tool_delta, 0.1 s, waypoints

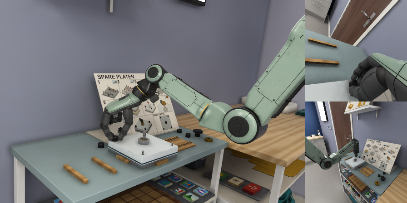R -105 313 899, -4 100 7, -99 -4 -10, 14, tips 21 39 147, 30 74 149, 8 71 147, -13 50 71. Base. Camera 377, 2 19 98, 100 -9 0

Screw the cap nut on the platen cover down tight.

R500502500505498564486t502529488i498488496m500491496r500500499 B501500500
